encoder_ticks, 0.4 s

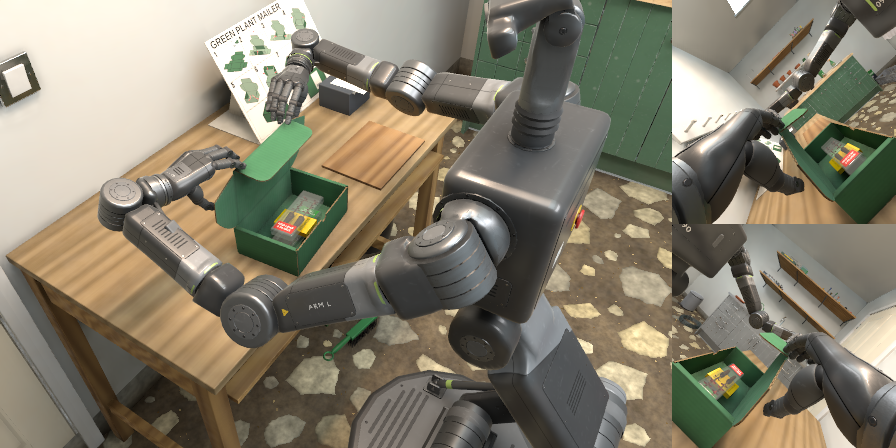R joints 74 14 -26 25 108 -113 -96, 549 -126 1045, -17 65 -74, -34 67 66, 84, tips 15 -2 125, 21 99 125, 4 95 125, -12 97 122, -28 95 107. L joints 56 20 -15 59 108 -101 -78, 525 127 1045, -4 -66 -75, 21 72 -66, 84, tips 15 2 124, 21 -99 125, 4 -95 125, -13 -96 122, -28 -97 106. Torso joints 318. Base. Camera -131 748 1767, 39 -61 -69, -84 -53 0
2884,2208,1753,2333,3282,764,956,84,15,-2,125,21,99,125,4,95,125,-12,97,122,-28,95,107,2685,2279,1872,2721,3272,900,1166,84,15,2,124,21,-99,125,4,-95,125,-13,-96,122,-28,-97,106,318,0,0,2048

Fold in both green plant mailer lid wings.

2767,2267,1794,2576,3300,877,1107,80,15,-2,125,20,89,127,4,96,125,-12,96,122,-28,97,106,2616,2306,1895,2848,3249,988,1257,68,15,2,124,20,-87,126,4,-96,125,-13,-96,122,-28,-97,106,318,0,0,2048
